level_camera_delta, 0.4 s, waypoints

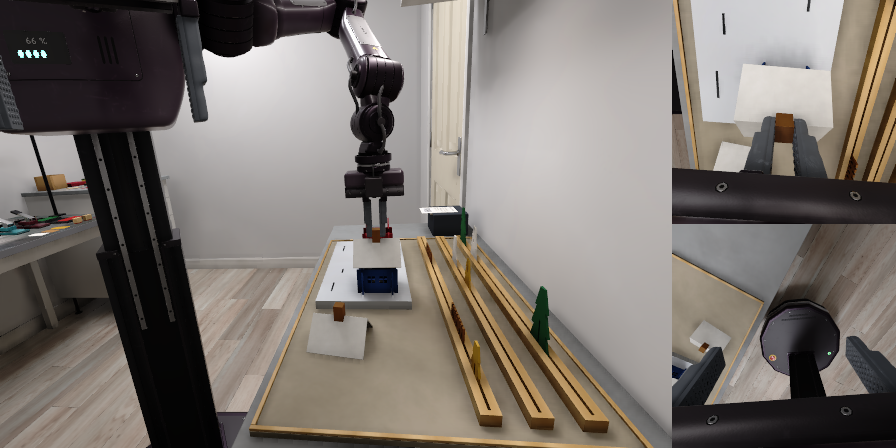R -166 -28 253, 0 100 0, -89 0 -45, 110. L 68 196 625, 0 100 0, 99 0 -13, 15. Base. Camera 349, -2 27 96, 100 7 0

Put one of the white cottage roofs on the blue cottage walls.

R500500500500500500500 L500508500500500500496 B500500500
